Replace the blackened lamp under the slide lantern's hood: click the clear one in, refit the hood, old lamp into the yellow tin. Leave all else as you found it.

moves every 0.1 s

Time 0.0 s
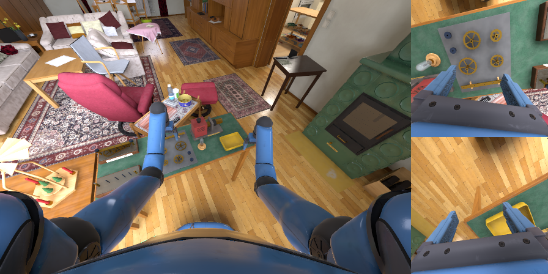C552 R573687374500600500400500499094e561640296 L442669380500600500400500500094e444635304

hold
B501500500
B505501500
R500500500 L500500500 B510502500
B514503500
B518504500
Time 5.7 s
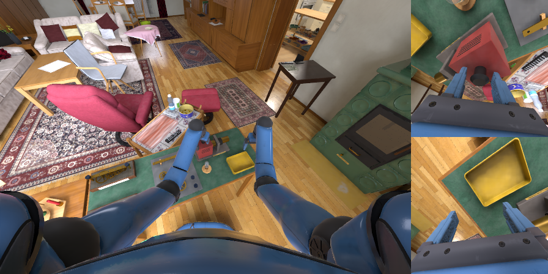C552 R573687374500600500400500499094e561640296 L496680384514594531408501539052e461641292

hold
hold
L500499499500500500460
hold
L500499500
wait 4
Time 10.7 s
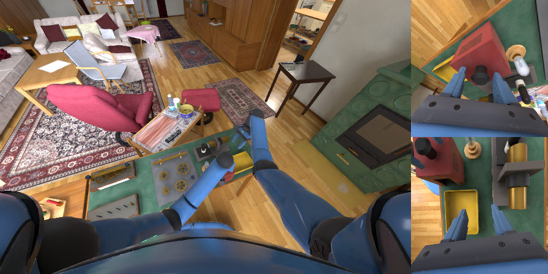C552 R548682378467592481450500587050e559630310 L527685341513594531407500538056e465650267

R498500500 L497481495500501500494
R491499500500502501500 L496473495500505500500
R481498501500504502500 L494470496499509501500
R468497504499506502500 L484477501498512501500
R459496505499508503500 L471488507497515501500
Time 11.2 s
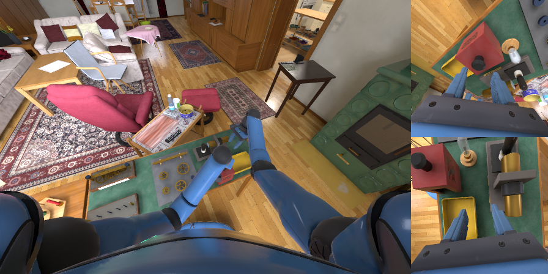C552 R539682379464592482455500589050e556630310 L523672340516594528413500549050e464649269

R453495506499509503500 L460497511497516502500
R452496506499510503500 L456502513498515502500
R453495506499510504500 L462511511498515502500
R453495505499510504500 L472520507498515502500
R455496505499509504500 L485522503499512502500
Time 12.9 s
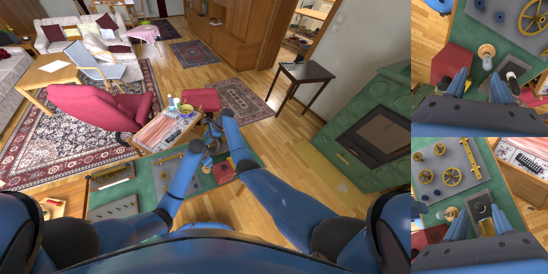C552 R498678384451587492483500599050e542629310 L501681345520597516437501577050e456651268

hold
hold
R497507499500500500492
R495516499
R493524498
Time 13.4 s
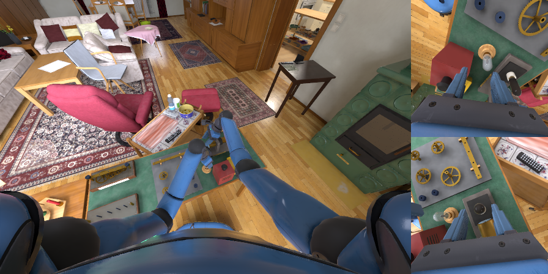C552 R497682383451587491483500599050e541629310 L501682345520597516437501577050e456651268

R491527498
R492523498
R495517499
R497513499
R497511499
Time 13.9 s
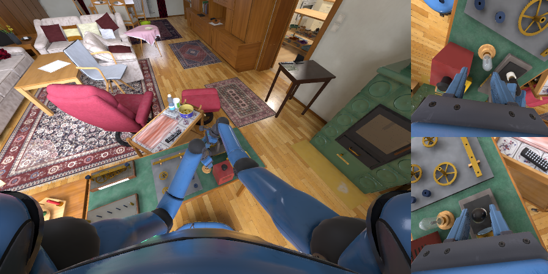C552 R494694382451587491483500599042e539627311 L501682345520597516437501577050e456651268

R498506499
hold
R500500500
R500500500500500500460
R500499500500500500460
R500499500500500500460
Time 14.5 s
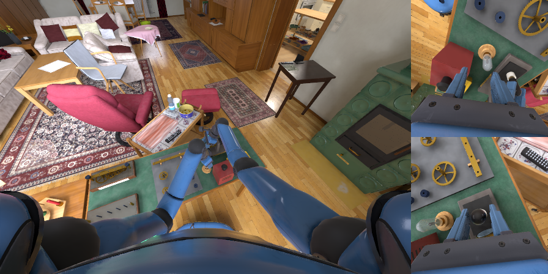C552 R493695383451587492483500599042e539627311 L501682345520597516437501577050e456651268

R500500499
R500500499500500500460
hold
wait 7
R500501501
hold
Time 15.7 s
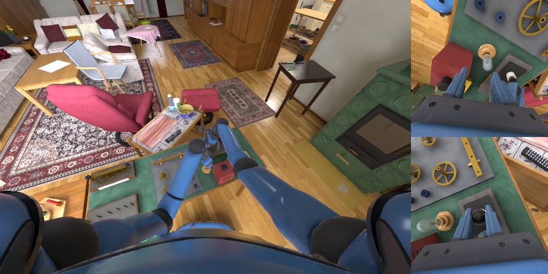C552 R493695382451587491483500599026e539627311 L501681345520597516437501577050e456651269

hold
hold
R500498501
R500496501
R500493501
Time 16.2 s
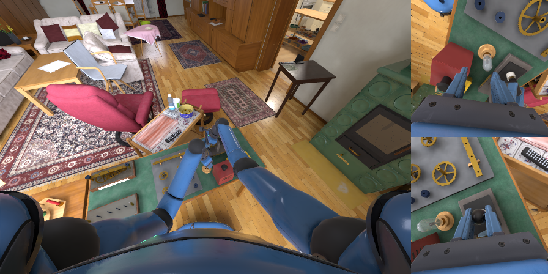C552 R493695382451587491483500599026e539627311 L501682345520597516437501577050e456651268

R500488501
R500483500
R500481500
R499482500
R499484500
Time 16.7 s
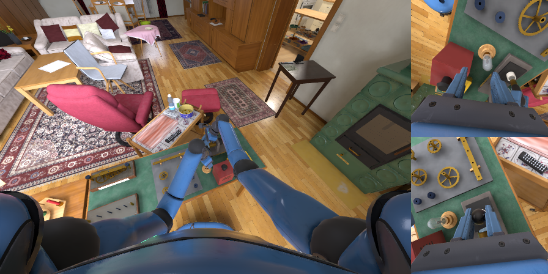C552 R493686383451587492483500599026e539629310 L501682345520597516437501577050e456651269

R500490500
hold
hold
hold
R502494492
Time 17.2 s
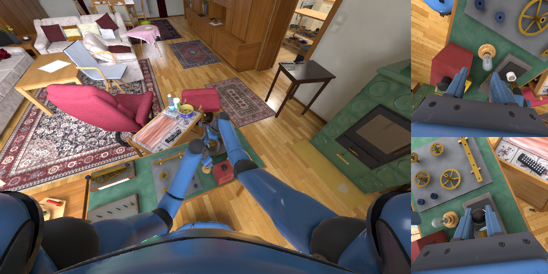C552 R493684382451587492483500599026e539629309 L501682345520597516437501577050e456651268

R505488483
R516484476500500498500
R528483474500499497500
R540489480500499497500 L500500501500503501500
R548496489500499496500 L500502504500507501500
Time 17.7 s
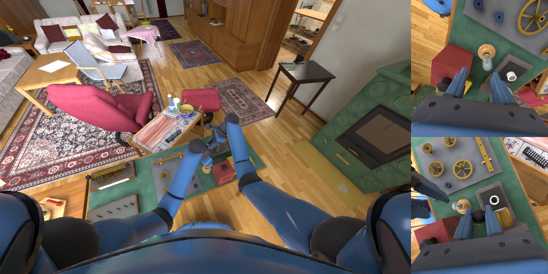C552 R507676372454589493483499598026e545638299 L501682346520597515439500580050e456651269

R551502496500499495500 L501504507499512502500
R551506501500499495500 L501506508499515503500
R551510504500499495500 L500506508499517503500
R549513507500500496500 L499505508499517502500
R546515510501500496500 L499505508499516502500
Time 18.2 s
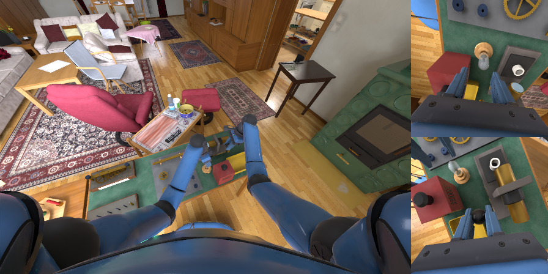C552 R532681372461592492482500598026e554639298 L501685349519598508462500593050e458649275

R543516512501499496500 L499505507499516503500
R534513511501499497500 L500504506499513502500
R523509507501500498500 L500502504500508501500
R511505504 L499501502500504501500
R503501500500500499500
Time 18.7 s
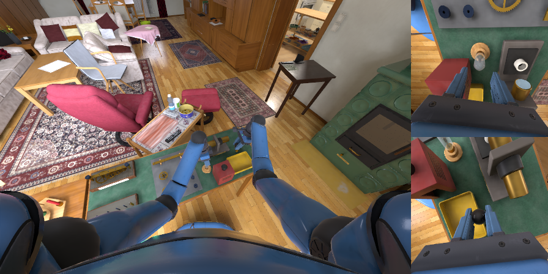C552 R548687377465593493481500598026e559636302 L501687352517598503482500598050e459647279

hold
hold
hold
hold
L501500500
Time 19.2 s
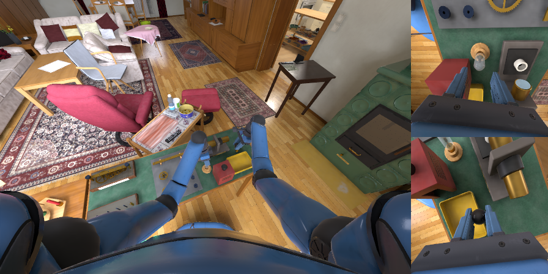C552 R548687377466594493481500598026e559636302 L501687352517598503482500598050e459647279

hold
L500500500
hold
hold
L500508499500500500492
L500516499
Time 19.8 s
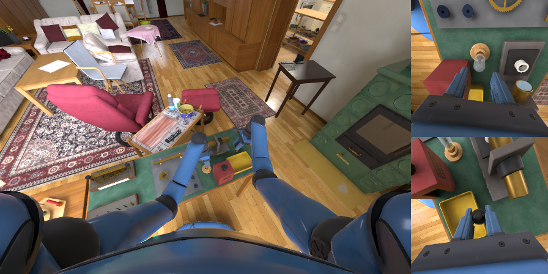C552 R548687377465594493481500598026e559636302 L501689352517599503482500598050e459647279

L500523498
L500527498
L501524499
L501518500
L500513500
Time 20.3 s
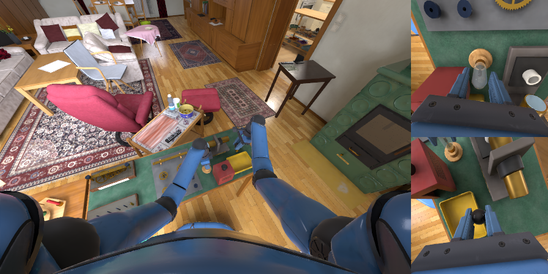C552 R548687377466594493481500598026e559636302 L502701352517599503482500598042e459648278

L500511500
L500507500
hold
L500499499
L500499499500500500460
L500500500500500500460
L500500500500500500460
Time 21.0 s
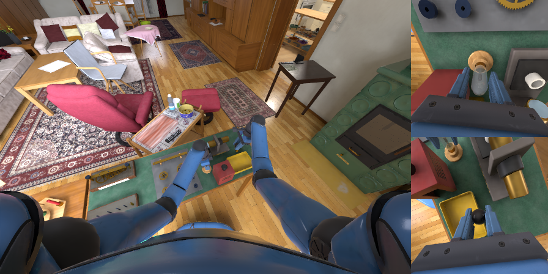C552 R548687377465594493481500598026e559636302 L502704352517599503482500598042e459648277

hold
L500499500500500500460
hold
hold
hold
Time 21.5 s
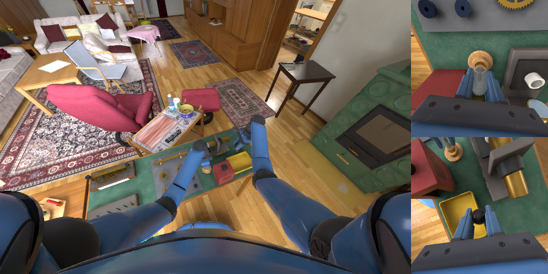C552 R548687377465594493481500598026e559636302 L502704352517599503482500598027e459648277

R504500499501500497500 L500493499
R510501497501499494500 L500485500
R516503495502499491500 L500477503
R521503494502499488500 L499473508500499500500
R523503494503498487500 L496476523500496500500
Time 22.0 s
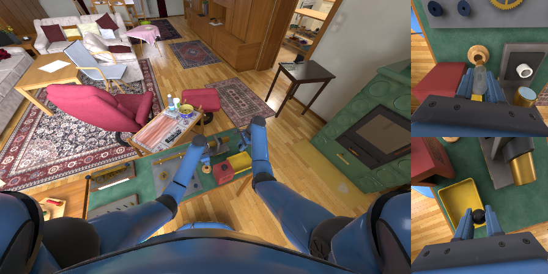C552 R556688375480598496479500598026e559638299 L501693355517598503480500598027e459647279

R522503494503498488500 L492482538500493500500
R517503496502498490500 L491485546500491500500
R512502498501499493500 L491487547500491500500
L492490543500492500500
R502499499500500499500 L493494537501493500500
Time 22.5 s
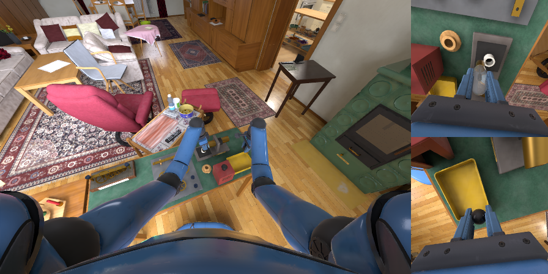C552 R562689373493600498477500597026e558640295 L497687378517598505465501594027e462637298

L496503523501495500500
L498511510
L499509502
hold
L500500499
hold
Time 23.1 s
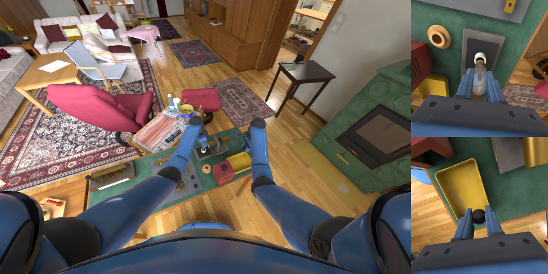C552 R563689373493600498477500597026e558640295 L496690383516598506463500593027e462633303

hold
L501503499
L501506499
L500507499
L500507500
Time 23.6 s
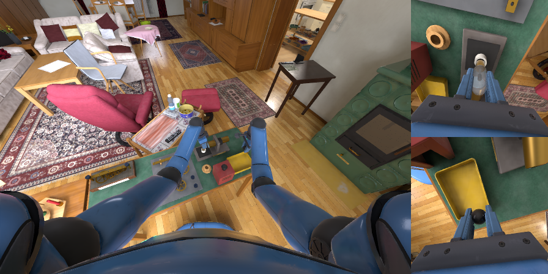C552 R562689373493600498477500597026e558640295 L496693383516598506463500593027e462633303

L500509500500500501500
L500510500
L500510500
L500509499
L500508500
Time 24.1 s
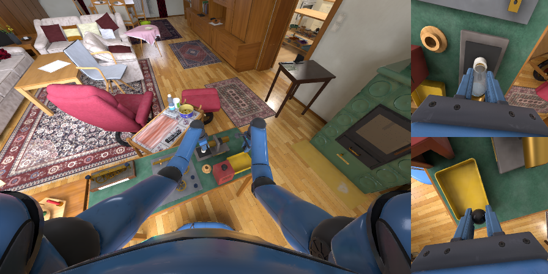C552 R562689373493600498477500597026e558640296 L496698383515599506463500593027e463633303

L500507499
L500510499
L500511500
L500511500
hold
hold
